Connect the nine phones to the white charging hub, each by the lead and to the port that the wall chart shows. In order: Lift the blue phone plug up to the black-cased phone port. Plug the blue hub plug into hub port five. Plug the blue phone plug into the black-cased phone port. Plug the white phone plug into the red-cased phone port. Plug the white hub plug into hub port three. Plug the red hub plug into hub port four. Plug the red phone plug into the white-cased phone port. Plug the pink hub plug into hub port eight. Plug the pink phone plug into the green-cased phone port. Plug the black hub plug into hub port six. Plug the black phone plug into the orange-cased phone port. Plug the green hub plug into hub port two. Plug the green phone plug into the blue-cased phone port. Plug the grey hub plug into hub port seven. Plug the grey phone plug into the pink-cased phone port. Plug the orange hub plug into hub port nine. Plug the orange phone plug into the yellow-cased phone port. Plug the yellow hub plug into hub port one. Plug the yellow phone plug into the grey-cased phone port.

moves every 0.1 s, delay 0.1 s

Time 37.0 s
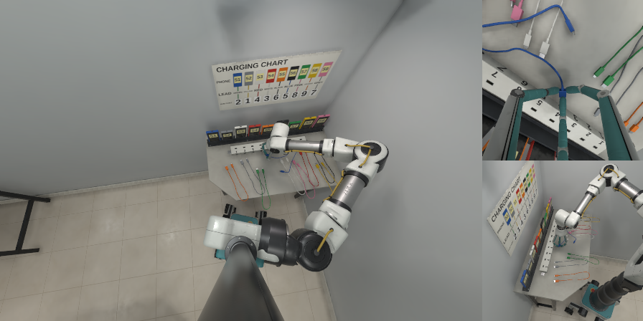C569 R544763362495600504402495483015t500486698i512507699m489507698e615651310

R509501504499544498500i490490495m505497498e501505500
R508501506496533498500
R505503505495521498500
R503500504496510499500
Rt501505499i494493497m500499500
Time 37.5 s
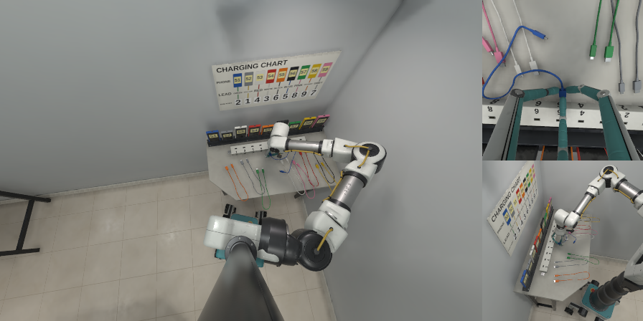C569 R548764364500600502406499535015t500486698i512506699m489507698e613653311

R499499499
Ri492492497
Rt501506498
R499499500t500505498i494494497
R499499503t500504499i495494498m500501500
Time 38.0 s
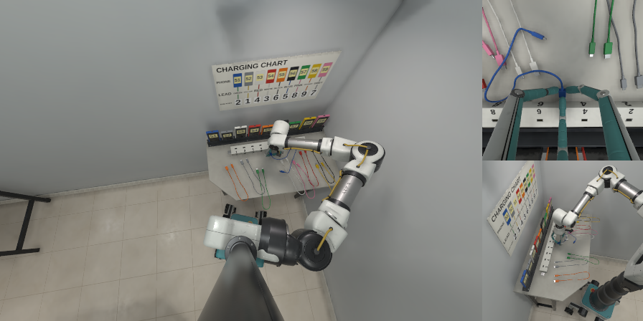C569 R548764364500600500407500536016t500485699i512506699m488507699e613653311

R498500506i496495498m499501500
R497500510
R497499511t500504499i496497498m502499499
R498496510501500500500
R498492507503500500500i496496498
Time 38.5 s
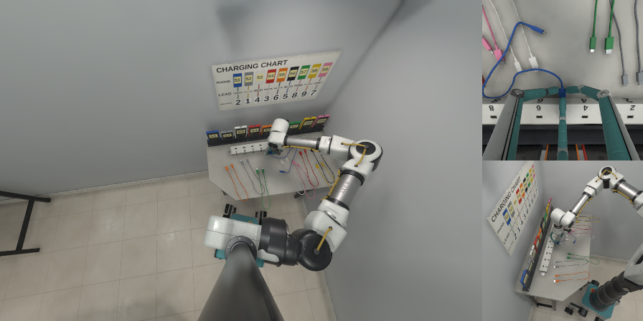C569 R548765367500600500407500536016t500485699i512507699m487508699e611653313

R498490505506500500500m500499500
R498489504509500501500m500499500
R498491503511500502500
R499492503513500502500
R498493502515500502500
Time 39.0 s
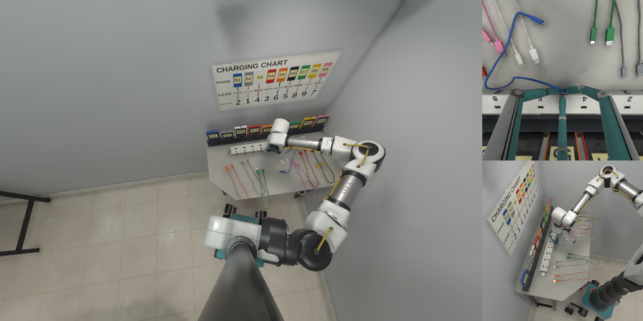C569 R547761370499600509407496536015t500485699i512507699m488506698e614652311

R498494502517500502500i496497499m501500500e518506483
R498495502518500503500
R498496503519499503500
R499498500521499504500
R499499497521500504500
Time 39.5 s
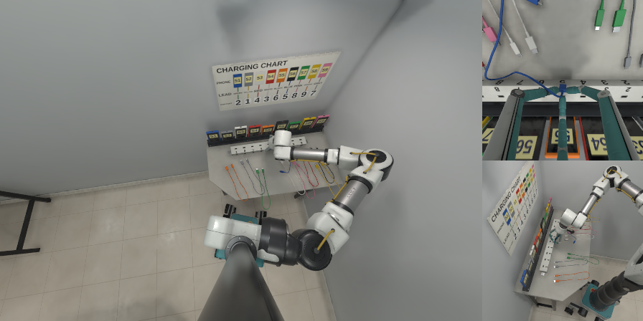C569 R547760374495594533407484533015t500485699i512508699m489506698e621656304

R499499495516500503500
hold
hold
hold
hold
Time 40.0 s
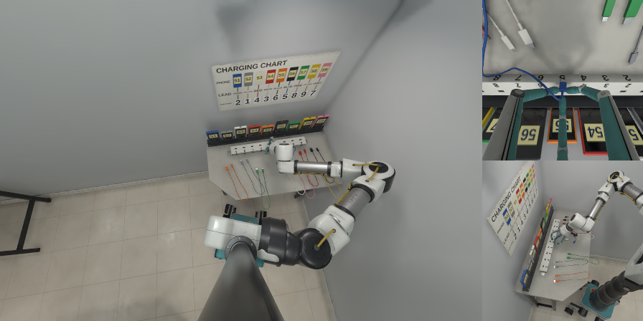C569 R546759374492586551408474529015t500485699i512508699m489506698e627665297

hold
R499498498t500504499i495496498m501499499
R499496497t500505499i494496498m502499499
R499492495
R499488496499500500500
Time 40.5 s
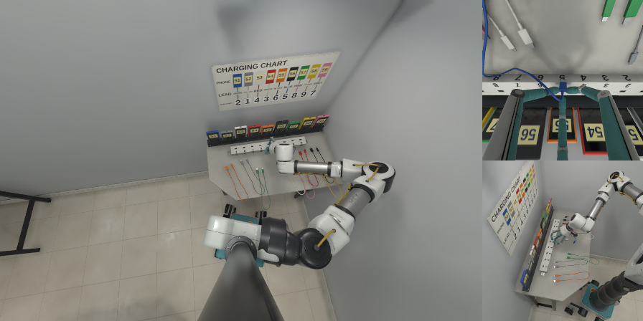C569 R546759374492586551408474529013t500486699i511508699m490505697e627665297

R499488500494500499500i495494498
R498490507488500498500
R497494514485500497500
R495496519484500497500t500505499i494494498m502499500e477472527
R495498521486500497500t500507498i493493497m503498499
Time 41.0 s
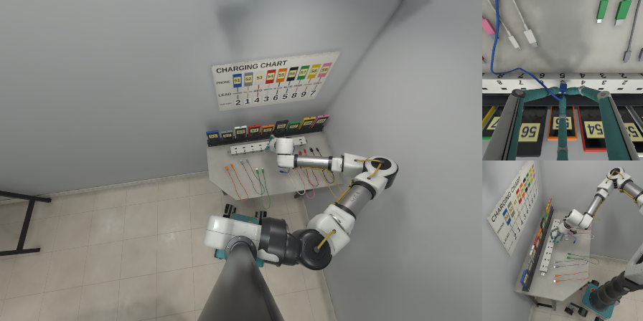C569 R546756375493591542407479531012t500486699i510509699m491505697e624658301

R495498521488500498500t500505499i495494498m501500500
R496499518491500498500t500505499
R496498514493500499500i495493498
R497498508
hold
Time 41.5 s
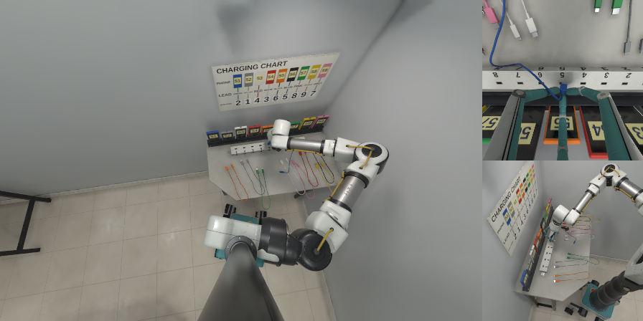C569 R545756383496597525407487534011t500487699i509509699m493505697e614652311

hold
hold
hold
R499499500
hold
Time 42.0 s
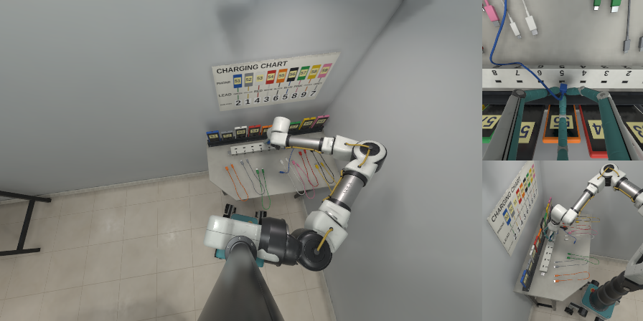C569 R545756383496597524407488534011t500487699i509509699m493505697e614652311

R499499499500499499500
R499500498502497498500
R500501498504494496500
R500501498506492496500
R500501498506492496500
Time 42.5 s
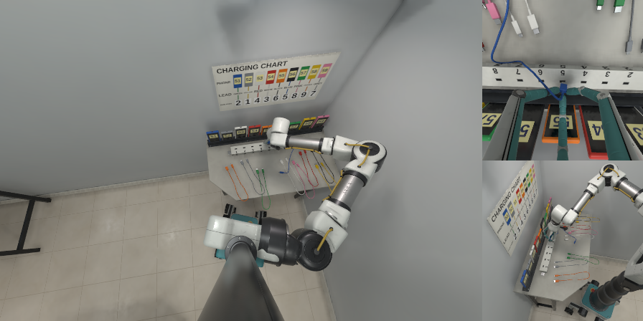C569 R546757383497597526406489531011t500487699i509509699m493505697e614652311

R499502498
R499502499
R498502500
R499501500
hold
